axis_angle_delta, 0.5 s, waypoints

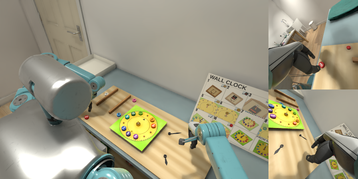R 474 -303 149, 1 0 -100, 83 56 1, 19, tips 15 23 124, 15 71 125, 6 44 74. L 345 287 76, 0 0 -100, 71 -71 0, 19, tips 15 -23 124, 15 -71 126, 6 -43 74. Base. Camera -8 -421 801, 58 52 -62, 64 -77 -4

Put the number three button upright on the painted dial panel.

right position: 0.0 0.0 0.0; gripper: 1.8; thumb: 0.0 0.0 0.0; index: 0.0 -0.1 0.0; middle: 0.0 -0.1 0.0
left position: -0.3 0.1 -4.7; gripper: 2.1; thumb: 0.0 0.1 0.1; index: 0.0 -0.1 0.0; middle: 0.0 0.0 0.0
